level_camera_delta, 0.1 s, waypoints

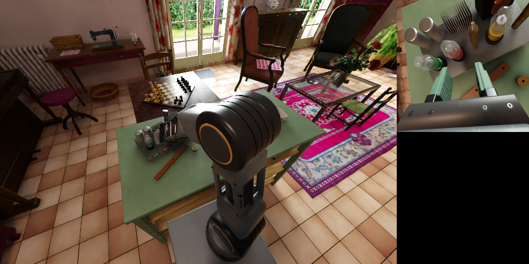R -164 524 459, -32 77 56, 91 9 40, 43. Base. Camera 652, 0 72 69, 100 0 0

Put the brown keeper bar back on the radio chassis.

R517519486493537495500 B500500500
